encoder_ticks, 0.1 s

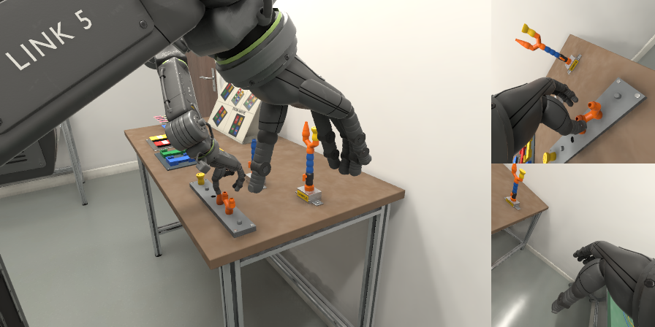R joints -61 70 88 122 88 -81 13, 360 -464 312, 0 0 -100, 100 0 0, 81, tips 13 -10 103, 18 89 104, 3 89 105, -11 90 102, -24 88 86. L joints 100 -1 -124 103 59 -78 111, 458 -29 87, 0 25 -97, -100 -1 0, 36, tips 13 -15 104, 20 -63 105, 6 -63 105, -9 -34 56, -18 -33 50. Torso joints 752. Base. Camera 184 -703 439, 41 84 -37, 89 -45 -4
1358,2848,3054,3437,3044,1124,2190,81,13,-10,103,18,89,104,3,89,105,-11,90,102,-24,88,86,3190,2031,633,3225,2717,1156,3313,36,13,-15,104,20,-63,105,6,-63,105,-9,-34,56,-18,-33,50,752,0,0,2048

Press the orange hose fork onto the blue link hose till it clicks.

1358,2848,3055,3436,3045,1123,2190,81,13,-10,103,18,89,104,3,89,105,-11,90,102,-24,88,86,3191,2032,633,3228,2716,1156,3314,35,13,-15,104,20,-63,105,6,-63,105,-9,-34,56,-18,-33,49,752,0,0,2048
